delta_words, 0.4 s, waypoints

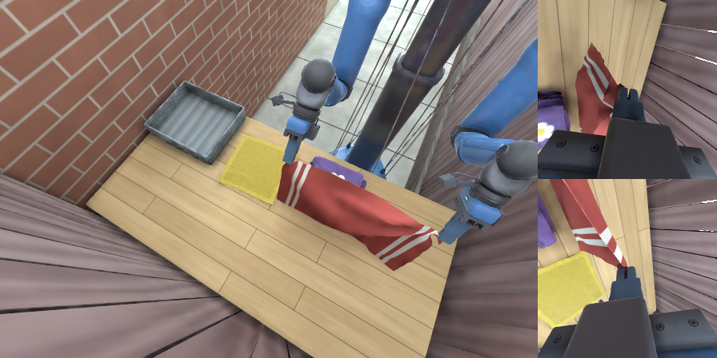R 38 610 341, -29 81 -51, -40 -59 -70, 2. L 414 625 124, -29 82 -50, -41 -58 -71, 2. Base. Camera 977, -3 91 41, 100 3 0

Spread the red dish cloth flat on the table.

R down 4 tipaway 0 open 3 L right 0 tipaway 0 open 2 B501500500
